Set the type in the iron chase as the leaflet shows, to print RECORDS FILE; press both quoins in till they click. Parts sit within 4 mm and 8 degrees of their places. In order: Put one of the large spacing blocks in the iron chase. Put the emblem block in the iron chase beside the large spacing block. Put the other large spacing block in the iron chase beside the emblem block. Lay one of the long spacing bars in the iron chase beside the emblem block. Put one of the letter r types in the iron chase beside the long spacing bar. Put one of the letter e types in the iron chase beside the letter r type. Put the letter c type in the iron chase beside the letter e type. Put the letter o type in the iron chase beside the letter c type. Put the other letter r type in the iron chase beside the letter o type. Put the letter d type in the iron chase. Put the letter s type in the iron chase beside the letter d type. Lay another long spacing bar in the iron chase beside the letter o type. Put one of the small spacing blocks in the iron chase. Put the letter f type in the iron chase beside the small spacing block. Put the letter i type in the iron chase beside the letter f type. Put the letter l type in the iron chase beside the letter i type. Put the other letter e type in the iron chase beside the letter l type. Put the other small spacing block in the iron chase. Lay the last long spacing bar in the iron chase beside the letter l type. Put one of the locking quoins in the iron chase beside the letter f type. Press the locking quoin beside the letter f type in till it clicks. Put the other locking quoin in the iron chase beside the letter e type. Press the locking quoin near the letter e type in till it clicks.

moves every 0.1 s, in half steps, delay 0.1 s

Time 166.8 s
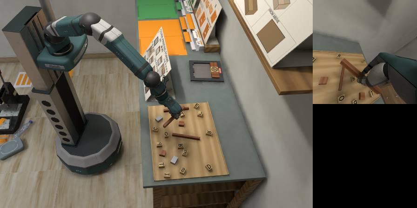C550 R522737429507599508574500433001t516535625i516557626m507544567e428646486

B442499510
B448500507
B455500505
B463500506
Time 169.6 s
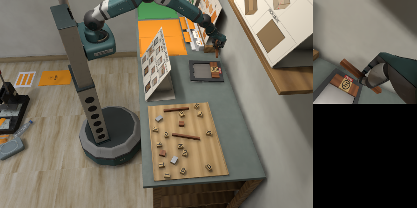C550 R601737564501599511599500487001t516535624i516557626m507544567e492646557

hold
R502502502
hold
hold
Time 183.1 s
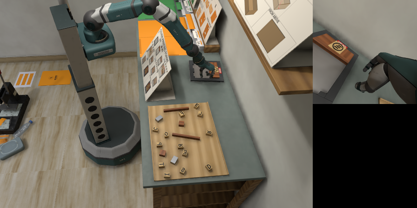C550 R584770529500600500598500483025t515519625i515574626m506544575e495655543

R486498380500518500500
R486500380500518500500
R486502378500518500500
R484500377500518500500
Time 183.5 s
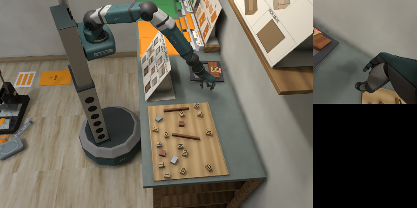C550 R582770504500600500595500469025t515519625i515574626m506544575e493657532

R484500379500518500500
R484500379500518500500
R489498406500514500500
R493500453
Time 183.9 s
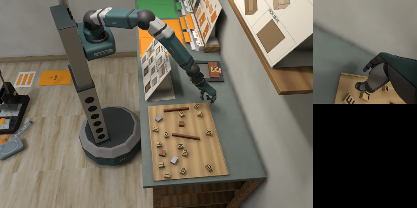C550 R579770479499600500590501456025t515519625i515574626m506544575e490662520

hold
R498500498498500498500
hold
hold
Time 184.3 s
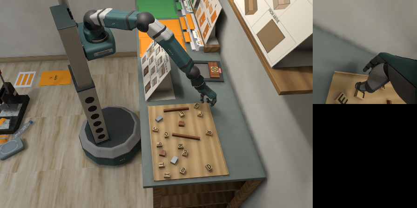C550 R578770476500600499589500455025t515519625i515574626m506544575e489663518

B498500500
B491500500
B481500500
B471500500
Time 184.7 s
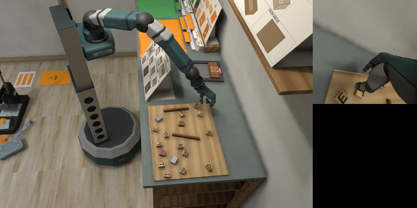C550 R577771475500600499589500455025t515519625i515574626m506544575e488663517

B462500500
B453500499
B446500499
B440500500
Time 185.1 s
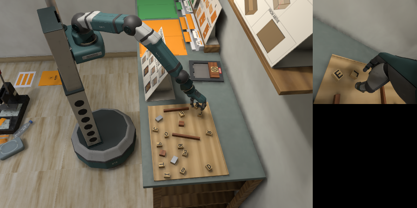C550 R560771467500600499589500454025t515519625i515574626m506544575e474663511

B436500500
B433500499
B432500499
B432500499
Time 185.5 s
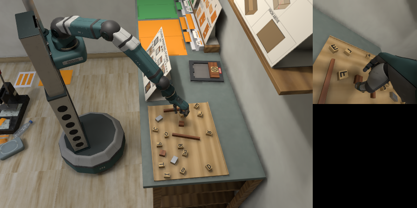C550 R534770455500600499589500454025t515519625i515574626m506544575e449663499

B433500499
B436500499
B441500500
B447500500
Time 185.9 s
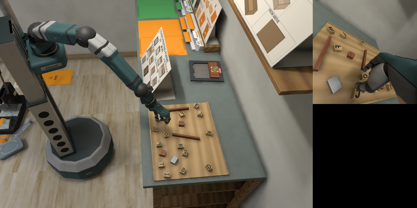C550 R508770443500600499589500454025t515519625i515574626m506544575e423663487

B454500499
B462500499
B471500500
B481500500
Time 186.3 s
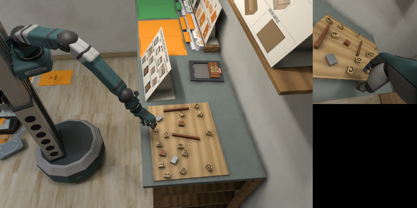C550 R491770435500600499589500454025t515519625i515574626m506544575e404663479

hold
B503500496
B513500489
B523500480
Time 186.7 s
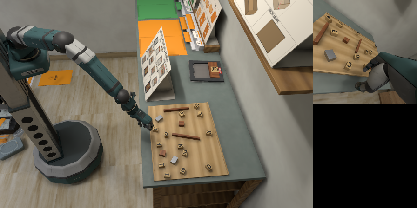C550 R489770433500600499588500453025t515519625i515574626m506544575e400663477

B533499471
R502502498 B542499462
B550498455
B556497449
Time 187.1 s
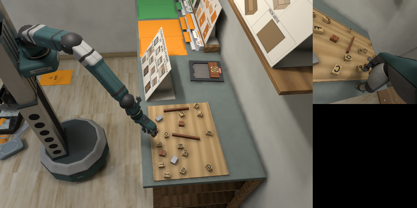C550 R495770422500600499584500445025t515519625i515574626m506544575e409663474

R500500500 B561497445
B566497443
B568496440
R500502498 B569496438
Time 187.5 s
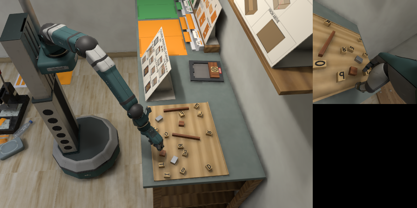C550 R503770402500600499573500432025t515519625i515574626m506544575e427663468

B567496441
B564496444
B560497447
B554497454
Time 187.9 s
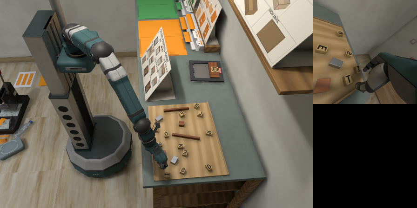C550 R507770379500600499560500420025t515519625i515574626m506544575e445663457

R500498500 B547498459
B539498466
B529499475
R498500501 B519499484
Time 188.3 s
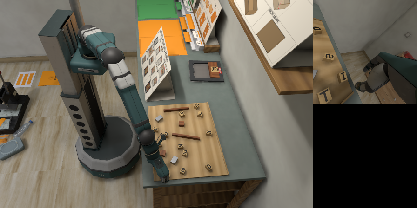C550 R509770363499600499550500413025t515519625i515574626m506544575e456663448

R500498504 B509499493
R499498503
hold
hold
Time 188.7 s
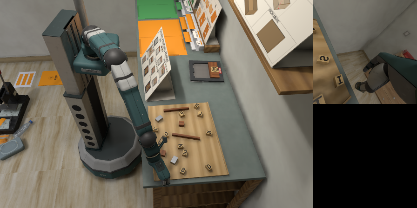C550 R510770361500600499548500412025t515519625i515574626m506544575e460663446

hold
hold
hold
R536502538499490503500t500499500i500501500 B500500500
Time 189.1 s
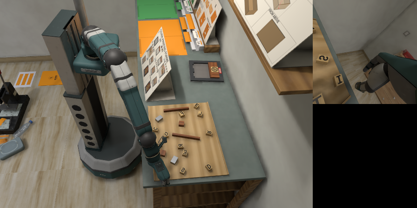C550 R510770361500600499548500412025t515519625i515574626m506544575e460663446

R572504577497478504500
R588504594496474505500
R588504594497474504500
R587504592497474504500
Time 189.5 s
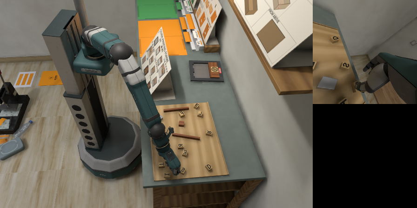C550 R524771377498600497561499421026t515519625i515575626m506544575e466660451

R588504594497472504500
R588504596497472504500
R589504596497472504500
R588506594497472504500
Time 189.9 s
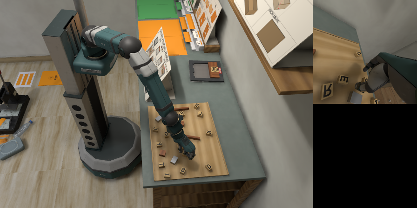C550 R542772396496600494576500435026t515519625i515575626m506544575e475658459

R588506594496472502500
R588504596496474502500
R587504597496474502500
R587506597496474502500
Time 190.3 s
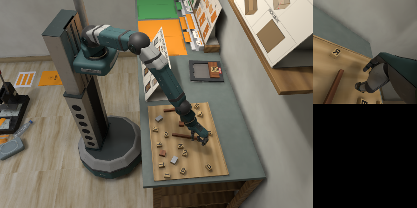C550 R560773416495599490588500452026t515519625i515575626m506544575e484659468

R585508593496474502500
R568518575496480502500
R547528552497486499500
R524522528
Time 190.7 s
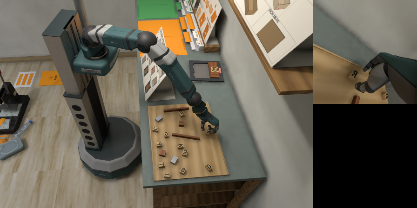C550 R576776433495599487595500468026t515519625i515575626m506544575e492664477

R508508511
R501500502500500500500
hold
hold
R500512500
